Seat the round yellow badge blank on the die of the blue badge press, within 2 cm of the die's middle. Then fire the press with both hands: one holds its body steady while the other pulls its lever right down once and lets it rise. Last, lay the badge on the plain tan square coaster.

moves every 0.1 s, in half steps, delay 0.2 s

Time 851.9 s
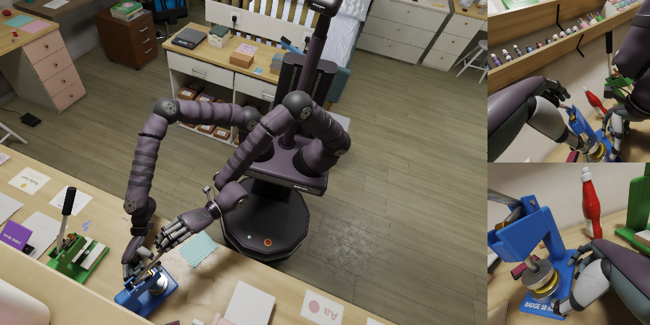C552 R434756316552561440425499434045t517500640i516585641m506535578r491532568l478531561e441672439 L457713333444570456556571543096t515510642i521400642m504398640r487390636l472394621e554639420

Rt497498500m500501497l500501498 L481442476517500480500t500511496m500494500l500497499
Ri498501500m500501500r500501500l500501500 L486448480512500484500t500506498m500496500l500498499
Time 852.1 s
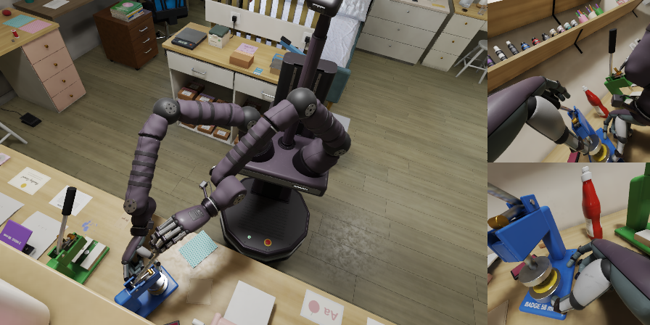C552 R434756316552561440425500434042t518502640i517583640m506535575r491532566l478531559e441672439 L455707331449577461561564547102t515514641i521397641m504396640r487391636l472393620e556637421

Rt497497500m500500502r500500502 L493450487510500487500l500499500
Ri498502501m500500503l500500502 L503454497
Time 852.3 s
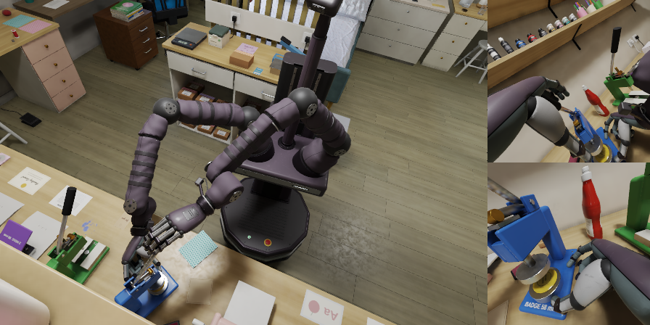C552 R435756316552561440425500434042t518502640i517583640m506535573r491533564l478532557e441672439 L454702329454582465565558550114t515522638i521391641m504391640r487390636l472390618e556637420

Rr500499502 L511458505r501500499
Rm500500502r500499502l500500502 L511470508
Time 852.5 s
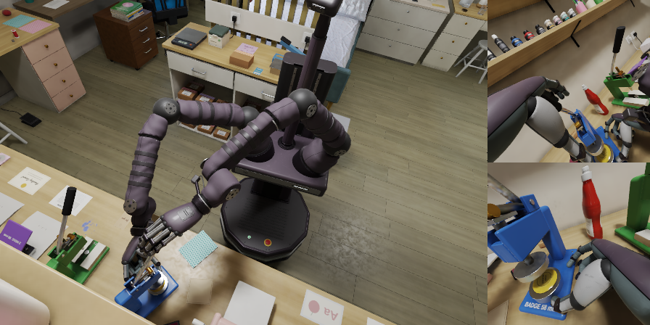C552 R435756316552561440425500434042t518502640i517583640m506536574r491533565l478533558e441672439 L453699328458585468567553552114t515525637i521391641m504389640r487389636l472389618e556638420

Lm500501500
Ri498502500m500500502
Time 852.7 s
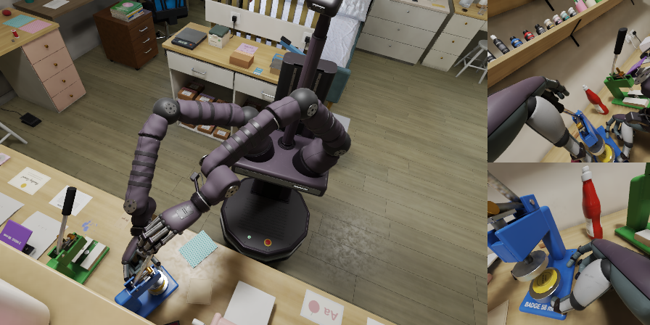C552 R435756316552561440425500434044t518501640i517583641m506536576r491533566l478532559e441672439 L454695328459586469568552552114t515525637i521391641m504389640r488389636l472390619e557636421

Rr500500501l500499501 Lr499500501
hold
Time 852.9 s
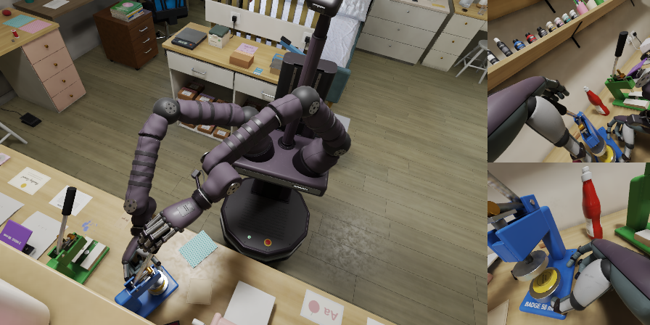C552 R435756316552561440425500434044t518501640i517583641m506535576r491532567l478533560e441672439 L454693329459586469568552552114t515525637i521391641m504389640r488389635l472390619e558636421

Rt497498499
R501502504 L506494503
R500488506 L510484507
R499470507t498503500i499497499 L516466512
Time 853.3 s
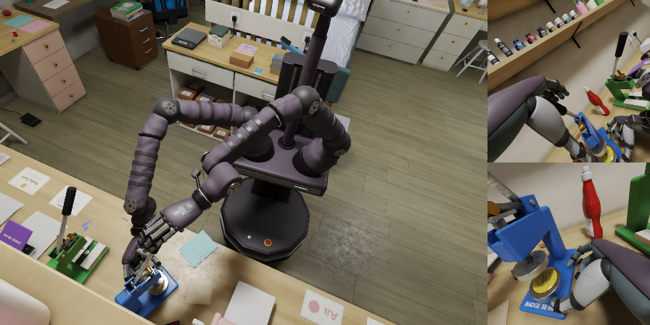C552 R435756316552561440425500434044t518500640i517583640m506536578r491532568l478532561e441672439 L454693329459585468568552552114t515525637i521391641m504390640r487389636l472390619e558636421

R500452506503504500500t499508500i499492498m500500497r500501497l500501498 L524448521500498500500
R509448503504510501500t500509500i500491498m500500496r500500496l500500497 L533430526
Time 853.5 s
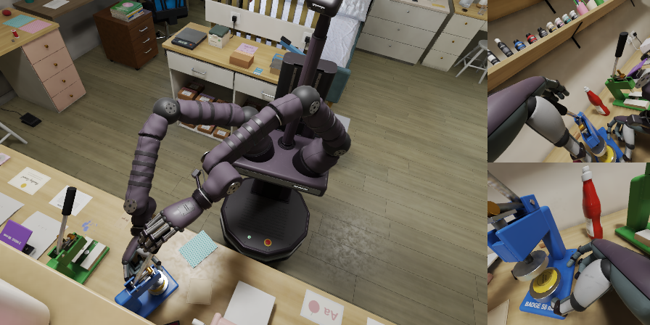C552 R435756316552561441425500434045t516499639i516584641m506536578r491532568l478532561e441671439 L454693329459585469568552552114t515525637i521391641m504390640r487389636l472390619e558635421

R520464497509518503500m500500496r500501496l500501497 L542416535
R528484491511528505500t500497495i500503493m500499505r500499505l500499504 L550410537
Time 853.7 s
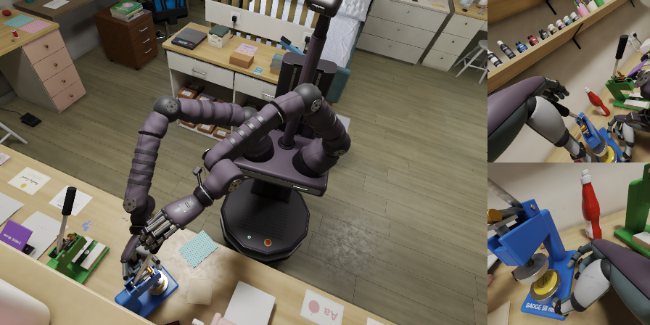C552 R434753317552561441424501434040t515502639i515580640m506536577r491533567l478532560e443668439 L456689330459586468568552552114t515525637i521391641m504390640r487389636l472390619e560634423

R534496485514536508500t500496493i500504493 L557412544500498500500
R537502485516542510500t500497493i500503493m500500505 L566420550
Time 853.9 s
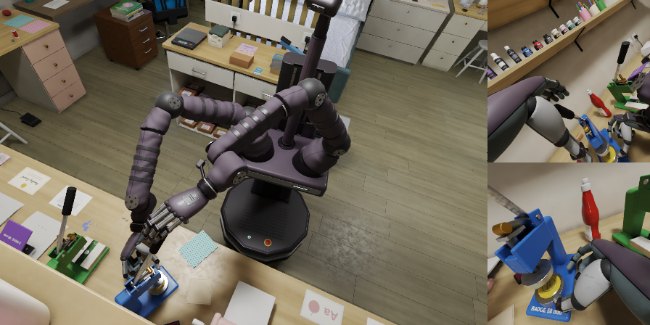C552 R435749317548563439421502439032t515508639i515575638m506536574r491533564l478532558e447660437 L460681333459585468567552553114t515525637i521391641m504390640r487389636l472390619e565629428

R535504487519544510500t500500494i500498493l500500501 L574432558
R534504488519544510500t500503496i500499500e567464440 L583446561
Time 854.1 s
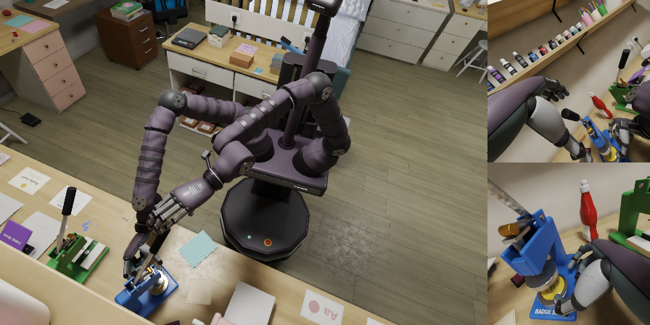C552 R437749315543566438417502445036t515505635i515578633m506535579r491532569l478531562e449658435 L463676335459585468567552553114t515525637i521391641m504390640r487389636l472390619e567627430

R525500491514534508500t500503494i500498497 L570464551
Rt500504498i500498500m500500499r500500499l500500499 L544482532
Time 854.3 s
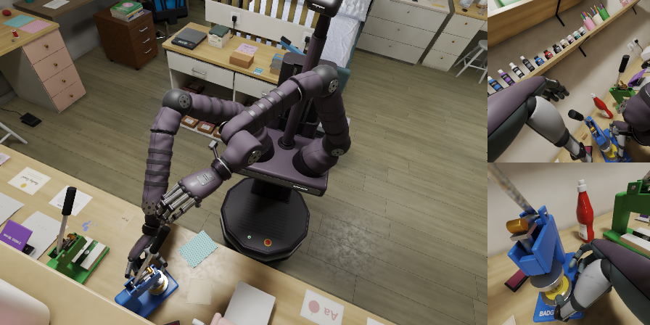C552 R439750314534569436410503456037t516505631i515577629m506535580r491532570l478531563e455654431 L468670340459585468567552553114t515525637i521391641m504390640r487389636l472390619e573623435

Rt500505499i500495498m500500496r500501497l500501497
Rt500500498i500500498m500500501r500501500l500501500
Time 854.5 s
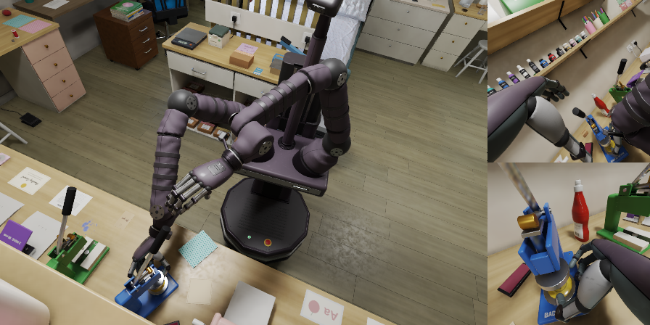C552 R441750313524573436406502466034t516507628i515577629m506535580r491532570l478531563e460652426 L475666345459585468566552553114t515525637i521391641m504390640r487389636l472390619e579620440

Rt500500501i500500499m500500501
Rt500502501i500498499m500500499r500500498l500500499
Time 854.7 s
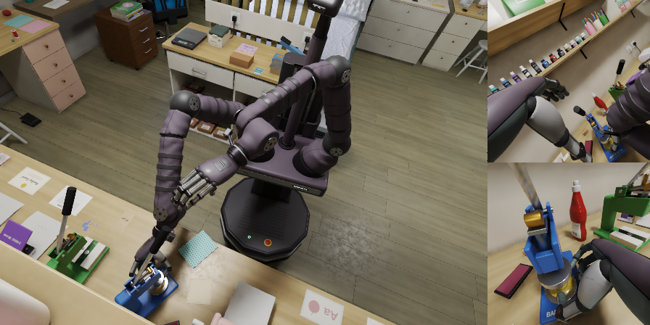C552 R441750313522574437405502470030t515509627i515574628m506535578r491532569l478532562e461651425 L477665346459585468567552553114t515525637i521391641m504390640r487389636l472390619e581619441

R504498501500502500500t500499499i500501500m500500501r500499500l500499500
R506498500501506501500m500500501r500499501
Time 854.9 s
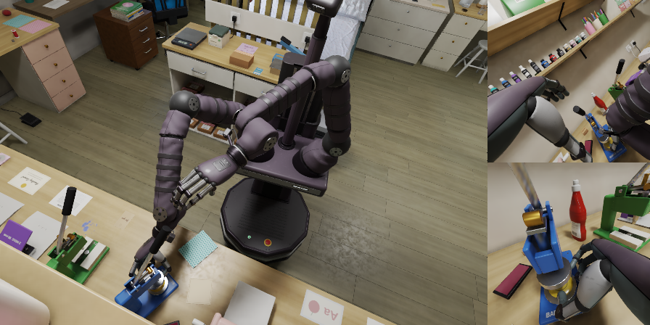C552 R441751313522574437405502470031t515509627i515574626m506535580r491533570l478532562e461651425 L477665346459585468567552553114t515525637i521391641m504390640r487389636l472390619e581619442

R510498498504510501500
R514498497506514503500l500500501
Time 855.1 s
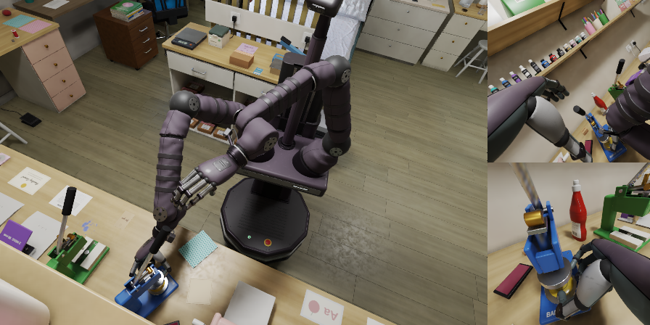C552 R441750313521574437405502470028t515511627i515573626m506535578r491533568l478532561e461651425 L477665346459585468567552553114t515525637i521391641m504390640r487389636l472390619e581619442

R515500496507516504500
R515508493507514504500
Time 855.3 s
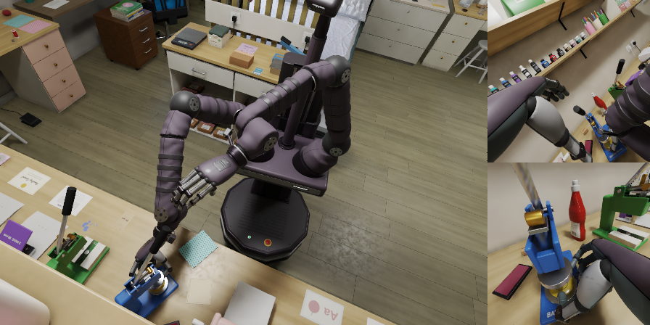C552 R442751313519575437404502473032t515508625i515575626m506535580r491532570l478531562e462651424 L477665346459586468567552553114t515525637i521391641m504390640r487389636l472390619e581619441

R513512490 L503498503
R508516489
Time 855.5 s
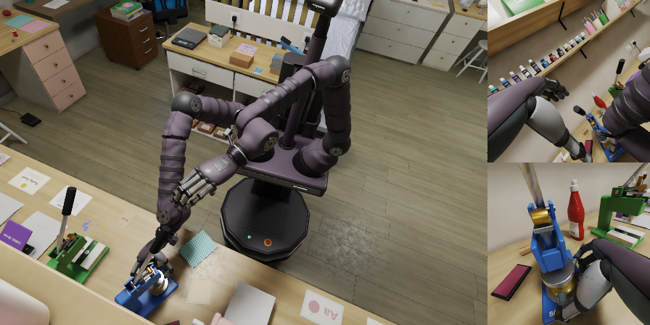C552 R443751312516577438403501478032t515508625i515575626m506535580r491532570l478531563e463651422 L477665346459586468567552553114t515525637i521391641m504390640r487389636l472390619e581619441

R506514491
hold
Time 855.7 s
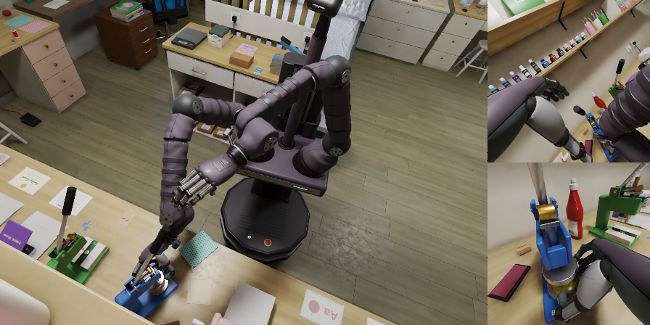C552 R444752311514578438402501480032t515508625i515575626m506535580r491532570l478531563e464652421 L477665346459585468567552553114t515525637i521391641m504390640r487389636l472390619e581619441

hold
Rt501500500i499501500
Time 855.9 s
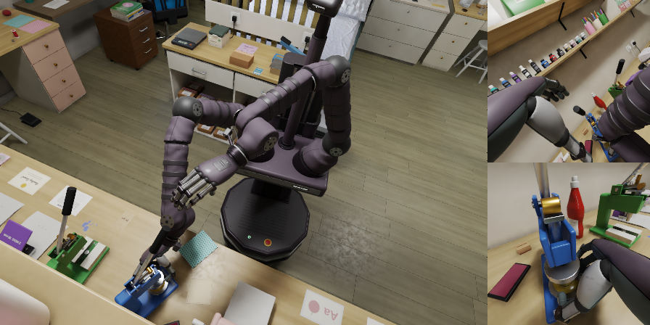C552 R444753311513578439402501480032t515508625i515575626m506535580r491532570l478531563e464653420 L477665346459585468567552553114t515525637i521391641m504390640r487389636l472390619e581619442

hold
Rt499500500
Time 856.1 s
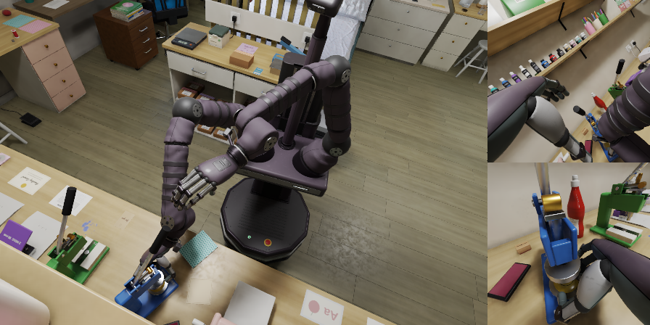C552 R444754310513578439402501480032t516508625i515575625m506535580r491532570l478531563e464653420 L477665346459585468567552553114t515525637i521391641m504390640r487389636l472390619e581619442

R501500501500502500500
Ri500501501e487512504
Rt501500500e472520512
R501500501e459530519
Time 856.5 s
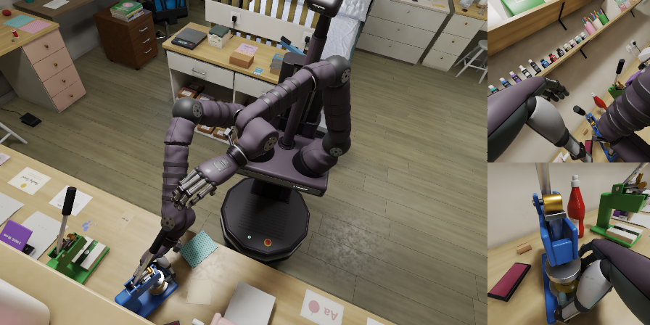C552 R444754310513578439402501480032t516508625i515575625m506535580r491532570l478531563e464653419 L477665346459585468567552553114t515525637i521391641m504390640r487389636l472390619e581619442

Re456534522
Rt499500500i499502501e455538523
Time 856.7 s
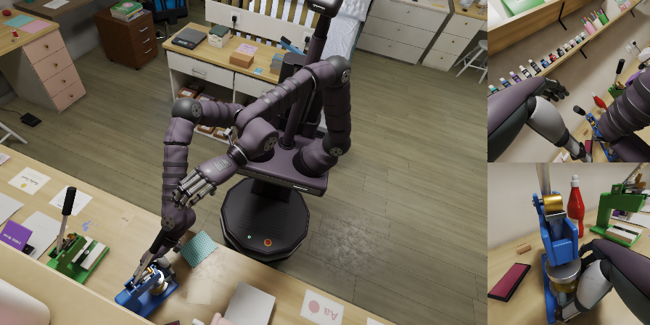C552 R444754310513578439402501481032t516508625i515575626m506535580r491532570l478531563e462654420 L477665346459585468567552553114t515525637i521391641m504390640r487389636l472390619e581620442

Re455540523
R503502500t499504496i500496497e458540523
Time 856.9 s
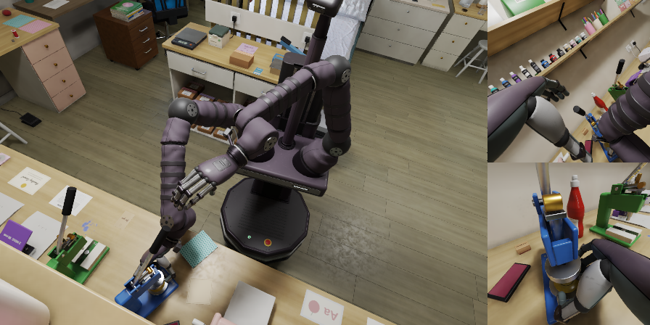C552 R444754310513578439402501481032t516508625i515575626m506535580r491532570l478531563e459657422 L477665346459585468567552553114t515525637i521391641m504390640r487389636l472390619e581619442

R503506497e470536510
R503510494t499505497i500495497
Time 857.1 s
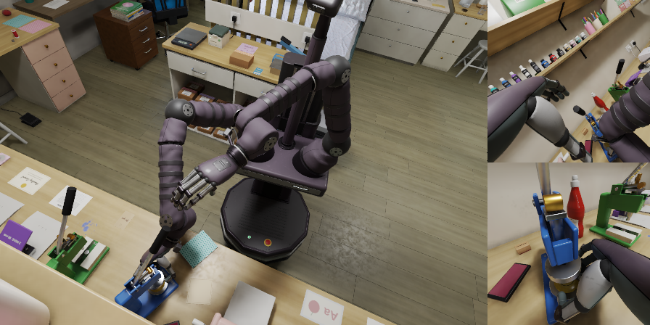C552 R444754310512578439402501481032t516508625i515575626m506535580r491532570l478531563e455660424 L477665346459585468567552553114t515525637i521391641m504390640r487389636l472390619e581619442

R501504496t499500500i500501500
R501502499t499502500i500498500m500500499r500500499l500500499
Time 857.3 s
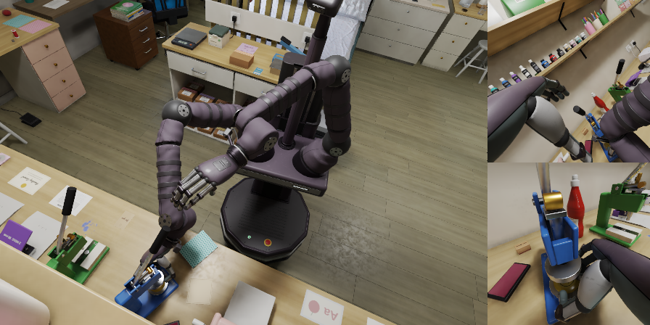C552 R444754310513578439402501481028t516511622i515573623m506535580r491532570l478531563e452664425 L477665346459586468567552553114t515525637i521391641m504390640r487389636l472390619e581619442

Rt500504500i501495500m500500496r500500496l500500497
R503500503t500505500
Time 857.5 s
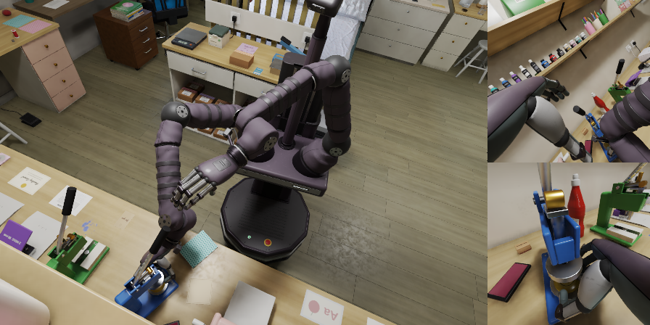C552 R444754309513578438402501481028t516511622i515573623m506535580r491532570l478531563e452664425 L477665346459585468567552553114t515525637i521391641m504390640r487389636l472390619e581619442

R502490507t499507499i500493498m500500496r500500496l500500497
R499484518i500493498m500500496r500501496l500501497
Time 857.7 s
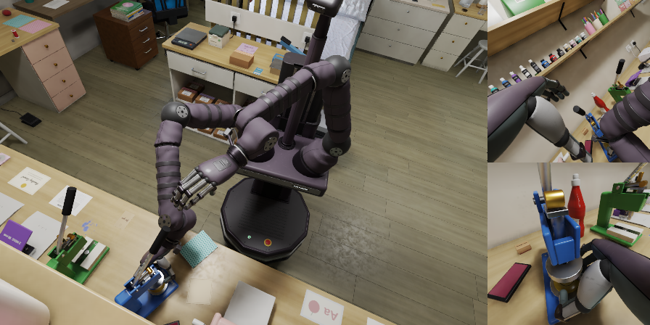C552 R444754309513578438402501481028t516511622i515573623m506535578r491532569l478531562e452664425 L477665346459585468567552553114t515525637i521391641m504390640r487389636l472390619e581619441

R494480541m500500496l500501497
R490482562m500500496r500501497l500501497
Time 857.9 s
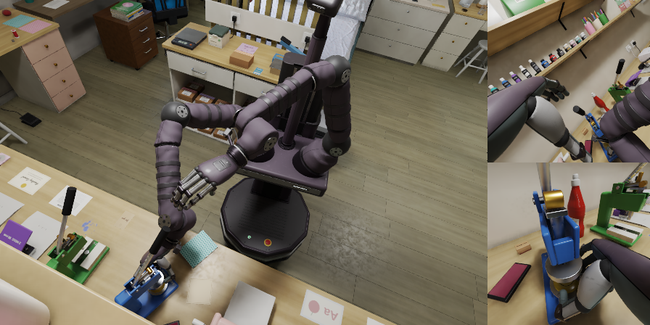C552 R444754310513578439402501481027t515512623i515573623m506535575r491532566l478531559e452663426 L477665346459586468567552553114t515525637i521391641m504390640r487389636l472390619e581619441

R493486582m500500496r500501497l500501497
R507490588500502500500
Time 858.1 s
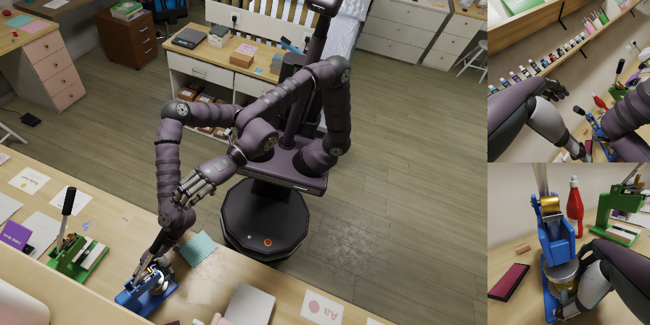C552 R444753312513578439402501481027t515512623i514573623m506535573r491533563l478532557e452662427 L477665346459586468567552553114t515525637i521391641m504390640r487389636l472390619e581619442

R537492583500506500500m500501496r500501497l500501497
R570494568500510500500e512470520
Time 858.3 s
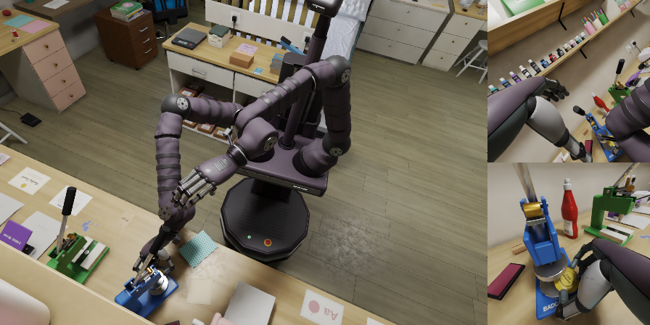C552 R443752318513578438402501481027t515512623i514573623m506535570r491533562l478533556e452658432 L477665346459586468567552553114t515525637i521391641m504390640r487389636l472390619e581619442

R598496540500514500500r500501498l499501498
R612498511500516500500m500501498r500502498l499501499
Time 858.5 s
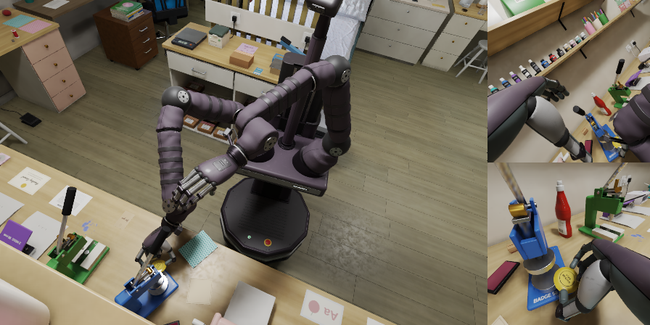C552 R444751325512578438402501482027t515512623i514573623m506536568r491534560l478533554e452654436 L477665346459586468567552553114t515525637i521391641m504390640r487389636l472390619e581619442

R613500473500514500500
R605502446501514501500
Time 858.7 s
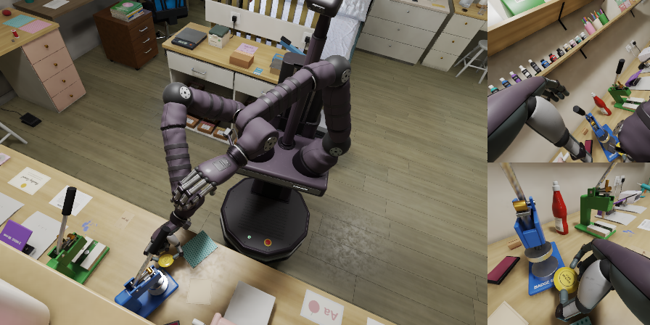C552 R451751329510578438401501486027t515512623i514573623m506536567r491534559l478534553e453652436 L477665346459586468567552553114t515525637i521391641m504390640r487389636l472390619e581619441

R595506422501512501500e528550405
R585508412501510501500e531558405
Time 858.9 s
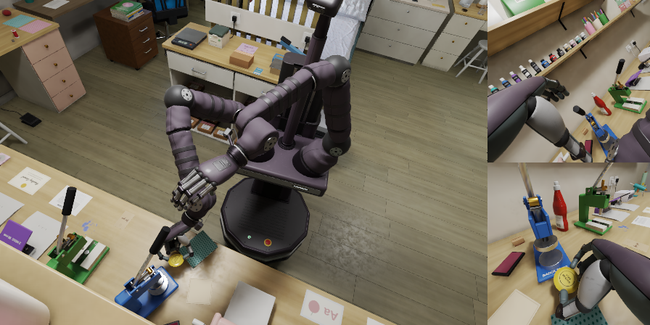C552 R462751327507577437400501491028t515512623i514573623m506537565r491536557l477535552e456654428 L477665346459586468567552553114t515525637i521391641m504390640r487389636l472390619e581619441

R576508413500508500500
R565506421500508500500
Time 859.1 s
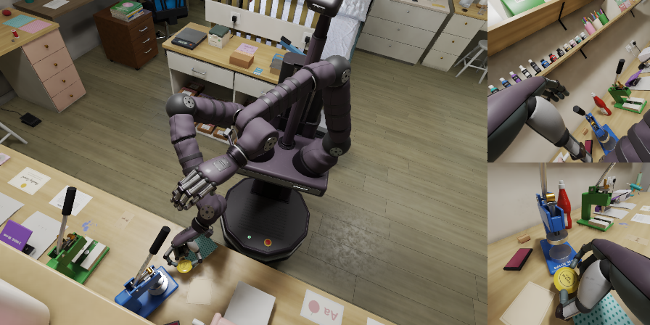C552 R467751323505578437400501494028t515512623i514573623m506537565r491536557l477535552e458656424 L477665346459585468567552553114t515525637i521391641m504390640r487389636l472390619e581619441

R551504438e526546442
R536502457500504500500e518538459
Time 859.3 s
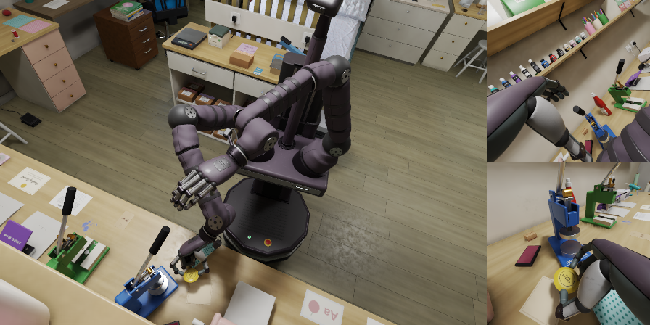C552 R474752315503578437400501496028t515512623i514573623m506537565r491536557l477535552e460661416 L477665346459585468567552553114t515525637i521391641m504390640r487389636l472390619e581619442

R519500477
hold
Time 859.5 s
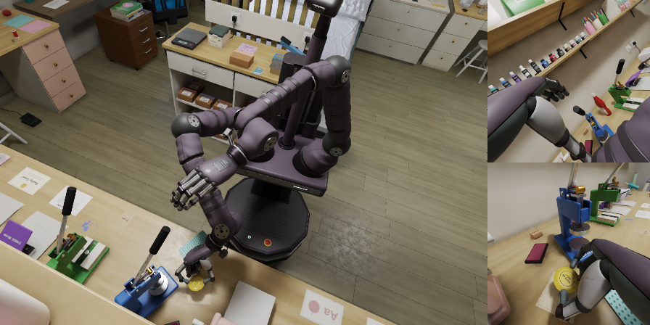C552 R479753308502578438400501498028t515512623i514573623m506537565r491536557l477535552e464666409 L477665346459585468567552553114t515525637i521391641m504390640r487389636l472390619e581619442

hold
hold
